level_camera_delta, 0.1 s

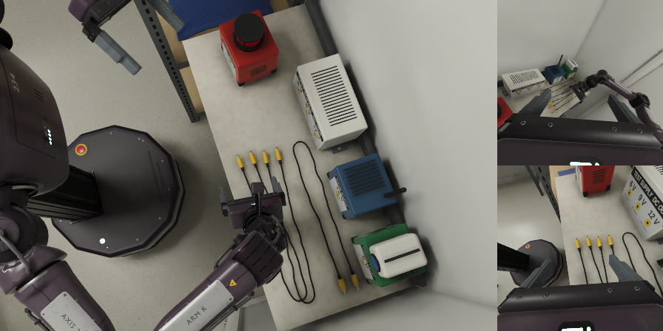R 2 986 126, -14 77 62, 98 2 19, 110. L -147 623 309, 68 42 -60, -46 -39 -80, 110. Camera 1082, 0 98 18, 100 0 0

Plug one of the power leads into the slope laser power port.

R497522521495490498500 L500500500500500500500
